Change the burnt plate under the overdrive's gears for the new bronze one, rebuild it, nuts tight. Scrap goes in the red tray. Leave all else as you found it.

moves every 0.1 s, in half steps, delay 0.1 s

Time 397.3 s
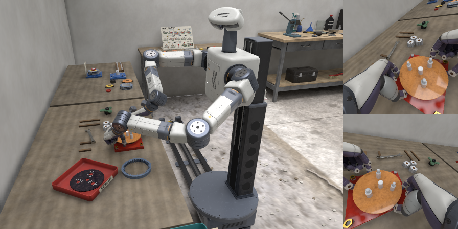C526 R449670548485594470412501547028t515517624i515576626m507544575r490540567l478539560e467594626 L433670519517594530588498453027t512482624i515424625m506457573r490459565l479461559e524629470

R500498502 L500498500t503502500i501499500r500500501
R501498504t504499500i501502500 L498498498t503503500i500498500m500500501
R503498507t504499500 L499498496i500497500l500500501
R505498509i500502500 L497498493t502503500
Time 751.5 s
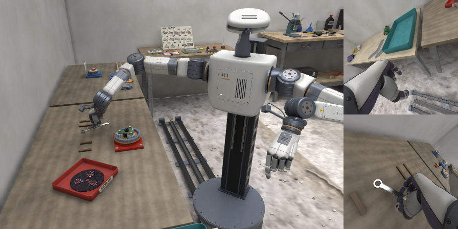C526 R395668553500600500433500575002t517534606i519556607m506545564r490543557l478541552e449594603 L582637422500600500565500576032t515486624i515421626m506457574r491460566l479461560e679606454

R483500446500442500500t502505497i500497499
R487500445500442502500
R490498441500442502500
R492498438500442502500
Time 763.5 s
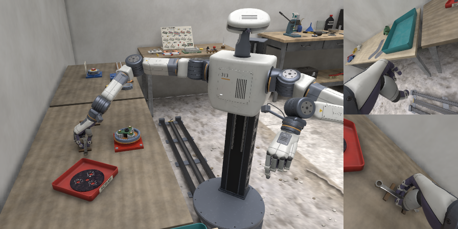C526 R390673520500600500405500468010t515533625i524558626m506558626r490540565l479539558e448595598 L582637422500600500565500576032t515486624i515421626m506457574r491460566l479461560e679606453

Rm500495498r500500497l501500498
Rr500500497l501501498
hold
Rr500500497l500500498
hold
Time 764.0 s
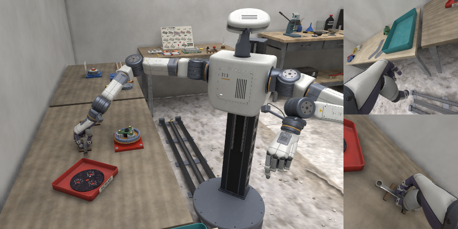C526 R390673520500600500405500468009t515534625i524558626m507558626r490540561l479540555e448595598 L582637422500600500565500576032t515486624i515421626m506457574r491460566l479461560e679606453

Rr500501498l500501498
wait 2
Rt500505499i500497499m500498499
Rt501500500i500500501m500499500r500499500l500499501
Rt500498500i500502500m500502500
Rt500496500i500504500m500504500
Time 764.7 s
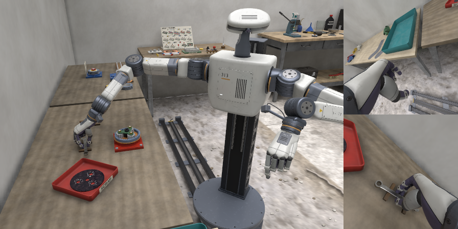C526 R390673520500600500405500468011t515533625i524559627m507559626r491540558l479540553e448595598 L582637422500600500565500576032t515486624i515421626m506457574r491460566l479461560e679606453

Rt500492500i500511500m500509500r500500502l500500502
Rt500494500i500508499m500507500r500500503l500499504
Rt500498500m500504500r500499503
Ri500500499r500500502l500500504
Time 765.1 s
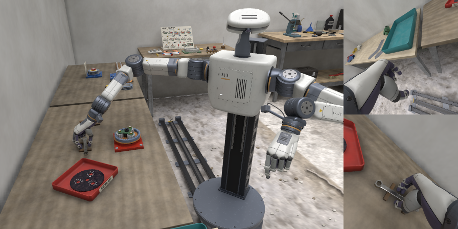C526 R390673520500600500405500468026t515526625i524567626m507567626r491540561l478539556e448595598 L582637422500600500565500576032t515486624i515421626m506457574r491460566l479461560e679606453

Rr500500502l501500502
Ri500499500r500500502l501500502
Rr500500502
Rr500500502
hold
Rr499501501
R498502502r499501501
hold
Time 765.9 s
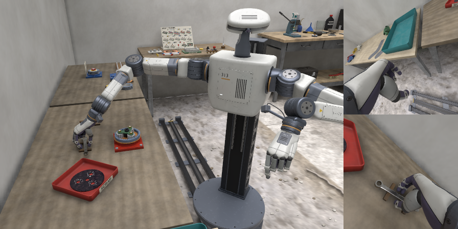C526 R390673520500600500405500468025t515527625i524566626m507567626r490540565l479539560e448595598 L582637422500600500565500576032t515486624i515421626m506457574r491460566l479461560e679606453

hold
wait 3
Rt500507500i500494500m499494500
hold
Rt500507499i500494499m500494499
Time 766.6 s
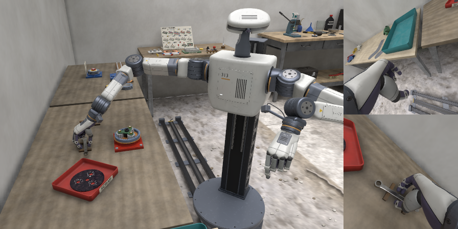C526 R390674520500600500405500468022t515528625i524565626m507566626r490540566l479539560e448595598 L582637422500600500565500576032t515486624i515421626m506457574r491460566l479461560e679606453

Rt500507499i500494499m500494499
Rt500506500i500495500m500495500
Rt500502499i499500500m500499500
Rt501507497i499499499m500499498r500500499l500500499
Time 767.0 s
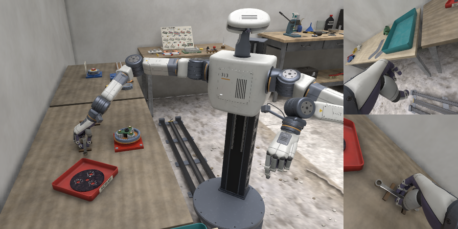C526 R390674520500600500405500468010t515534625i524559626m506559626r490540566l479539560e448595598 L582637422500600500565500576032t515486624i515421626m506457574r491460566l479461560e679606453

R500500500t501509497i499498499m500498498r500500497l500500497
Ri499496499m500496499
Rr500500497l501500497
Ri499495498m500495498r500500497l501501497
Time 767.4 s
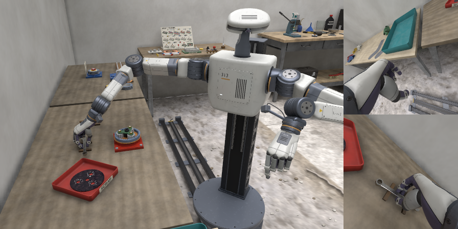C526 R390674520500600500405500468010t515536624i524560626m506560625r490540563l479539557e448595598 L582637422500600500565500576032t515486624i515421626m506457574r491460566l479461560e679606453

hold
Rt500507498r500500497l500500498
Rm499497499r500501498l500501498
hold
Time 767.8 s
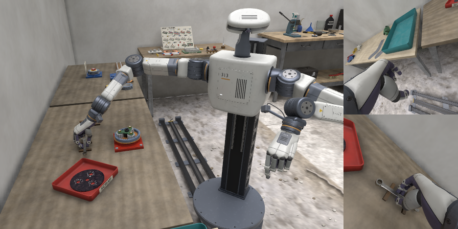C526 R390674520500600500405500468009t515535625i523559625m507559625r490540560l479540554e448595598 L582637422500600500565500576032t515486624i515421626m506457574r491460566l479461560e679606453

hold
Ri500497499r500501499l500501499
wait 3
Rt501512496i499494498m500494497
R500498500t502518493i499491497m500491495r500501499
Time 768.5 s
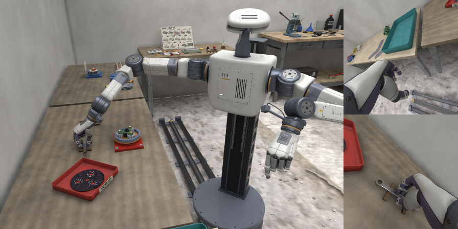C526 R390674520500600500405500468009t515535624i524559625m506559626r490542558l478542552e448595598 L582637422500600500565500576032t515486624i515421626m506457574r491460566l479461560e679606453

R500488500l500500499
R500472500m500495498r500501498
R500446500i499496499
R506424499t501505498i499497499m500499500
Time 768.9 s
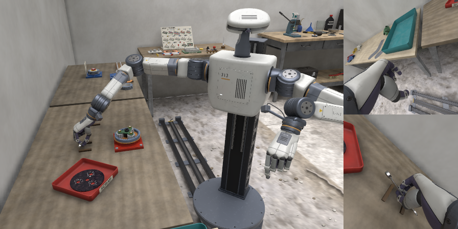C526 R389670520500600500405500468000t516546621i524554624m506554623r490543556l478542551e448595598 L582637422500600500565500576032t515486624i515421626m506457574r491460566l479461560e679606453

R529422497500494500500t499494504i500500502m500505503r500497510l501497508
R558436492500488500500t499495504i500499502
R589464491500482500500t499497503i500498501
R610484486500478500500m500499500
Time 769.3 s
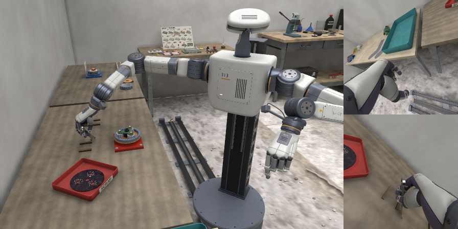C526 R397656519500600499407499463000t515541624i524554626m506558625r490540565l479539558e450593604 L582637422500600500565500576032t515486624i515421626m506457574r491460566l479461560e679606453

R620498486500476498500t501509497i499495498m500493498r500501499l500501499
R620500484500476498500t502515494i499493497m500490496r500500497l501500498
R620502484500476498500t502518492i498491496m499490496l501500497
R620500484500476498500r500500497l501500497
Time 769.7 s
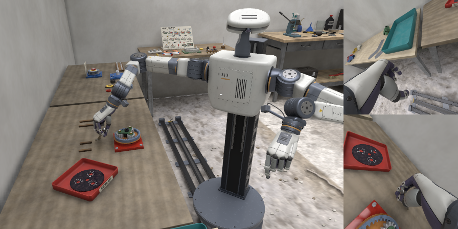C526 R420656516500600500414500449000t515545623i524552625m507554624r490540564l479539558e452594611 L582637422500600500565500576032t515486624i515421626m506457574r491460566l479461560e679606453

R620500486500476498500i498492497r500500497
R620500486500476500500t503514494r500500497l500500498
R620500484500476500500r500500497l500500498e493492485 Le500500498
R620500484500476498500t502509497i498495498m500496498l500500498
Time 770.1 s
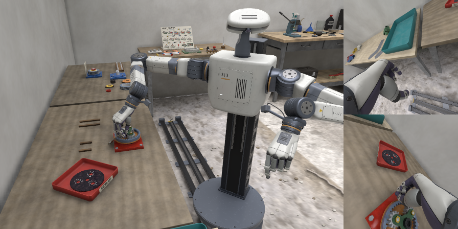C526 R444656513499600499424499435000t514546623i524551625m506553624r491540561l479539555e452595612 L582637422500600500565500576032t515486624i515421626m506457574r491460566l479461560e679606453

R608500486500480498500t502507498m500497499r500501497l500501498
R593504490502482498500t502509496m500496498l500501498
R560510492500488500500t502512495i499493497
R529514497t502514494i499492497m500494497r499501499l500501499
